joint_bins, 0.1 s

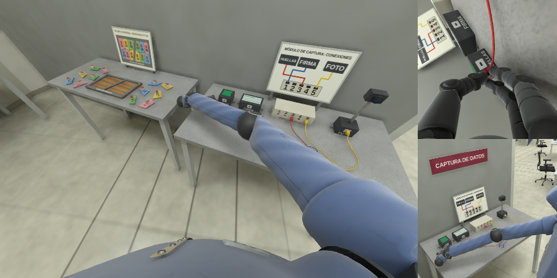R joints 65 -5 -80 44 -23 -98 -26, 1069 11 60, 56 -75 -37, 18 54 -82, 0, tips 0 -11 176, 15 12 179, -15 3 177. Torso joints 789. Base. Camera 136 2 740, 64 3 -77, 5 -100 0

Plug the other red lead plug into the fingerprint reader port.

127 133 129 134 127 126 129 0 128 128 128 128 128 128 128 128 128 128 128 128 128
